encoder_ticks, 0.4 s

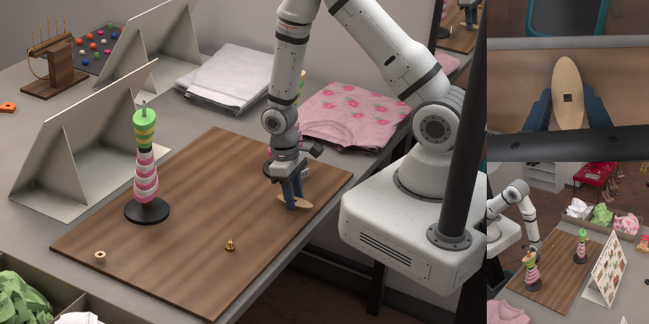R joints -15 44 131 0 19 0, 365 84 27, -24 -7 -97, -28 96 0, 37. Torso joints 600. Camera -638 1394 1144, 57 -63 -52, -73 -69 4
1873,2553,3541,2045,2265,2042,37,600

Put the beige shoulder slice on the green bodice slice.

1860,2470,3531,2080,2357,2070,28,600
